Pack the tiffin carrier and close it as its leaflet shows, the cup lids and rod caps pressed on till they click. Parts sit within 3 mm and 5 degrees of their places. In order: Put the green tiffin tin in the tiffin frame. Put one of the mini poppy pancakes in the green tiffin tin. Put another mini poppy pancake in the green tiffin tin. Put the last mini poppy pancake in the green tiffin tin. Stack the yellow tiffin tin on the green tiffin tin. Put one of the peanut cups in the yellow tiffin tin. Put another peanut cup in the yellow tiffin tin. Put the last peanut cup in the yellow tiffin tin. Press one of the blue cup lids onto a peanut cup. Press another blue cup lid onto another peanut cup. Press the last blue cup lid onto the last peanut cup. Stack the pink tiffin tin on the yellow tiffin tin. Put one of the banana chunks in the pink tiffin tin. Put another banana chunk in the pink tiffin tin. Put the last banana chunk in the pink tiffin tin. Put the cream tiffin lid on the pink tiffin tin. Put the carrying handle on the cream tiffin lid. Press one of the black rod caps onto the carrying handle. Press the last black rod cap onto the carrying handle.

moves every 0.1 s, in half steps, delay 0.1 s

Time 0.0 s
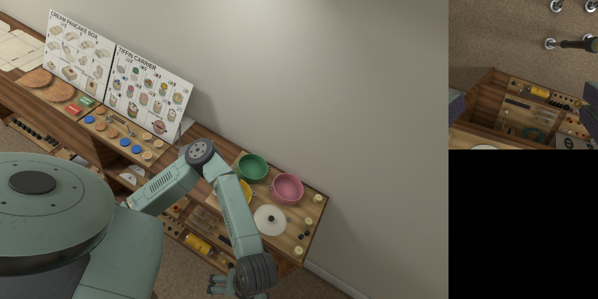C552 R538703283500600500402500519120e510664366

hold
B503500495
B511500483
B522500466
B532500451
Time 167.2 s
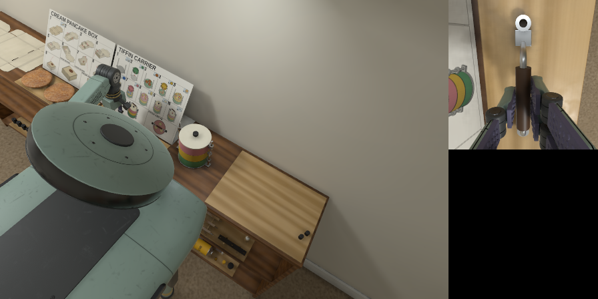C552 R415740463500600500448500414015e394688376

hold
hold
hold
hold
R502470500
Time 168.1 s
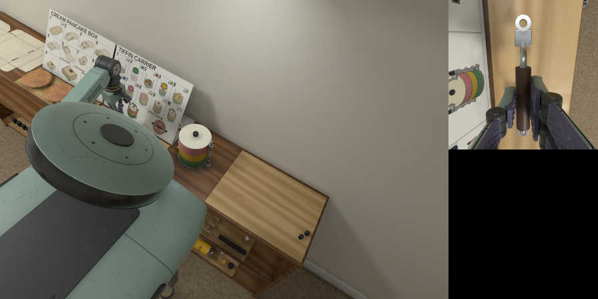C552 R418727462500600500448500414015e395683376

R573422475
R584432470
R590436469
R594444468
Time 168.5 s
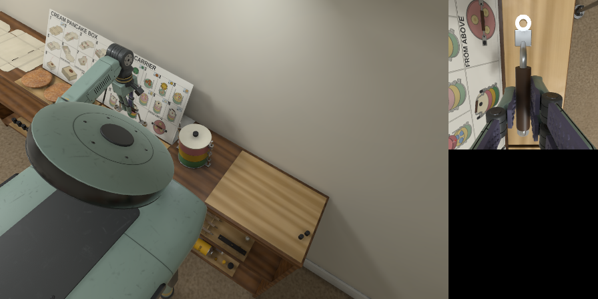C552 R433711456499600500448500414015e398674376

R596452466e518476516
R598460466e517492526
R602464464e521496534
R604472465e524494539
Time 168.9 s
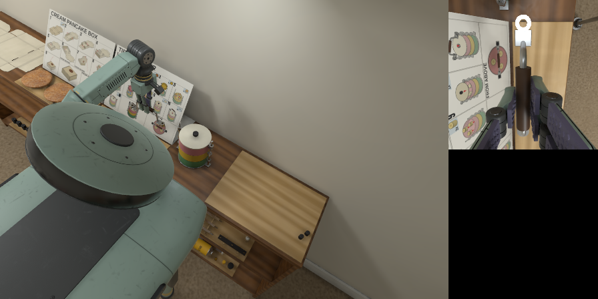C552 R453701449499600500448500414015e402668379

R602474464e528494543
R606476463e533502552
R602478464e538504556
R602478464500502500500e547496555
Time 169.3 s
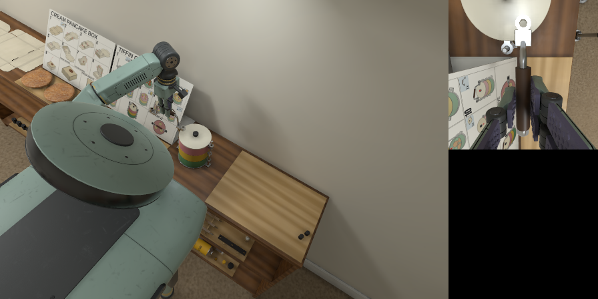C552 R475696442499600500448500414015e408667388

R602478464e551488552
R596486466
R588498469
R560514480
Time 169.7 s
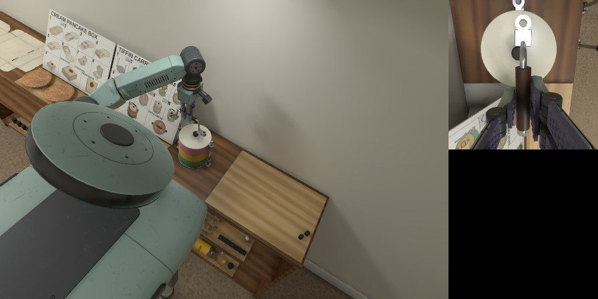C552 R496692434499600500448500415015e419665399

R535524490
R513518495
hold
hold
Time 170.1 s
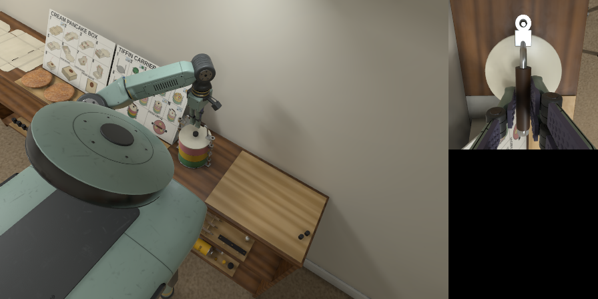C552 R502696432499600500448500415015e423664402

hold
hold
R500504500
R500508500498500500500
R500510500
